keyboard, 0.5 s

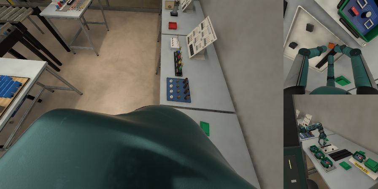R 351 802 -127, 2 100 0, -6 0 100, 24, tips 0 -21 152, 17 10 152, -18 10 151. Base. Camera 859, 0 90 43, 100 0 0

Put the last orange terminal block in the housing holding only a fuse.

> a1 w3 j1 z3
